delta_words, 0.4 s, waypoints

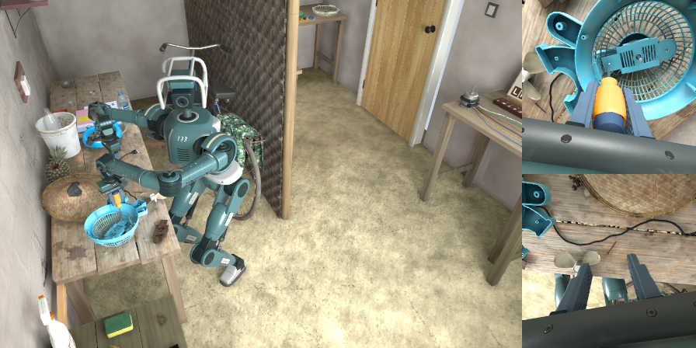R -701 1115 1533, 0 100 0, -66 0 75, 46. L -641 1166 1305, -1 100 2, -74 0 -67, 30. Base. Camera 1349, -1 62 79, 100 1 0

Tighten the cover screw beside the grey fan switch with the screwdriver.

R left 1 down 1 near 1 tipaway 0 L down 9 cw 18 close 30 B500500500
